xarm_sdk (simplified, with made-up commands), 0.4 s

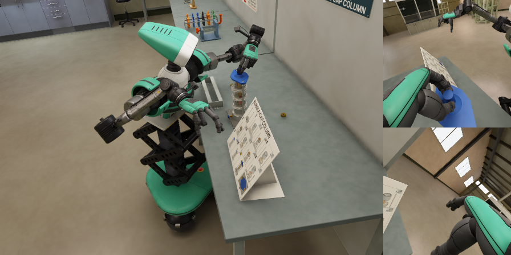R 553 -405 1143, 47 -25 -85, 86 -8 50, 96, tips 15 -10 123, 24 103 125, 6 103 125, -10 40 66, -22 39 59. L 395 156 1101, -31 -35 -89, -50 85 -16, 17, tips 15 -31 124, 24 -63 125, 7 -63 125, -10 -43 56, -22 -42 51. Base. Camera 1004 -1070 1740, -50 64 -58, 82 56 -11
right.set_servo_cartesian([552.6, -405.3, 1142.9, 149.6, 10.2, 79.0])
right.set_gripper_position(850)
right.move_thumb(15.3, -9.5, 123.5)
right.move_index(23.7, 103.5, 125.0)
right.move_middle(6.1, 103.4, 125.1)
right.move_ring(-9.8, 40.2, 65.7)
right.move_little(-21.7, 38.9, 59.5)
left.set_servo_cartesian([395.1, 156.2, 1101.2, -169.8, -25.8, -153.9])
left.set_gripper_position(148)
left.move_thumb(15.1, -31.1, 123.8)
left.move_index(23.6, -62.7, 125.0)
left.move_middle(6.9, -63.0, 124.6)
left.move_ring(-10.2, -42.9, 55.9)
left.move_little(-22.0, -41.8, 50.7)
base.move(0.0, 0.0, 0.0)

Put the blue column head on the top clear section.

right.set_servo_cartesian([552.3, -405.5, 1143.0, 149.5, 10.2, 78.9])
right.move_thumb(15.4, -9.5, 123.8)
right.move_index(23.7, 103.4, 125.0)
right.move_middle(6.0, 103.3, 125.1)
right.move_ring(-9.9, 40.2, 65.8)
right.move_little(-21.4, 38.9, 59.5)
left.set_servo_cartesian([394.7, 155.8, 1091.6, -169.8, -25.8, -153.9])
left.set_gripper_position(15)
left.move_thumb(20.2, -63.9, 108.9)
left.move_index(21.6, -46.2, 119.0)
left.move_middle(5.8, -48.1, 117.6)
left.move_ring(-10.6, -42.4, 55.7)
left.move_little(-21.5, -41.6, 51.0)
base.move(-0.1, 0.0, 0.0)
